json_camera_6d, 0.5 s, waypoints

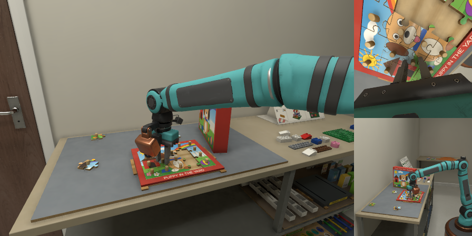R -53 153 698, -1 95 31, 86 17 -48, 28. Camera 400, 1 -95 -31
{"arm": {"position": [-0.053, 0.153, 0.698], "rotation": [0.513, -0.262, 0.817, 0.858, 0.170, -0.484], "gripper": 0.028}}

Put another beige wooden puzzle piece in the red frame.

{"arm": {"position": [-0.121, 0.128, 0.688], "rotation": [0.498, -0.265, 0.826, 0.867, 0.165, -0.470], "gripper": 0.028}}
